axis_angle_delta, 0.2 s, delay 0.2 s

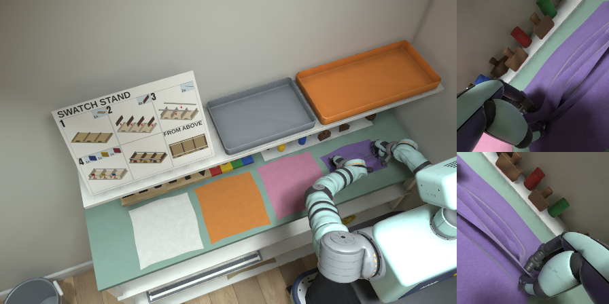R 467 -279 11, 2 0 -100, 100 0 2, 9, tips 13 32 102, 17 44 99, 3 62 103. L 462 -89 9, 2 0 -100, -100 0 -2, 8, tips 14 -34 101, 17 -46 101, 4 -62 103. Base. Camera -151 553 1449, 51 -15 -85, -34 -94 -4

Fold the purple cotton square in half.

right position: 0.2 -0.1 -0.4; rotation: 0.06 -1.00 -0.04 0.2; gripper: 0.0; thumb: 0.3 2.5 -1.4; index: -0.1 -1.8 -0.6; middle: 0.0 -1.8 -0.3
left position: 0.2 0.0 -0.4; rotation: 0.99 -0.10 -0.12 0.1; gripper: 0.0; thumb: 0.3 -2.4 -1.4; index: -0.1 2.0 -0.8; middle: 0.0 1.8 -0.3
base: 0.0 0.0 0.0
